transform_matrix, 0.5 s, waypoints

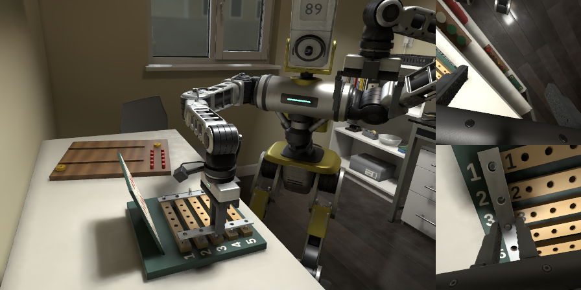R 566 -56 65, 0 0 -100, -65 -76 0, 21. L 317 191 321, 0 0 -100, 0 100 0, 110. Base. Camera 1116 202 486, -84 -41 -35, -45 89 4
right matrix: 0.759 -0.651 -0.002 0.566 -0.651 -0.759 -0.004 -0.056 0.001 0.005 -1.000 0.065; gripper: 0.021
left matrix: -1.000 -0.001 0.000 0.317 -0.001 1.000 -0.001 0.191 0.000 -0.001 -1.000 0.321; gripper: 0.110
base: 0.000 0.000 0.000

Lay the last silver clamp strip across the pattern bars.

right matrix: 0.759 -0.651 -0.001 0.566 -0.651 -0.759 -0.005 -0.056 0.002 0.004 -1.000 0.047; gripper: 0.000
left matrix: -1.000 -0.001 0.000 0.317 -0.001 1.000 -0.001 0.191 0.000 -0.001 -1.000 0.322
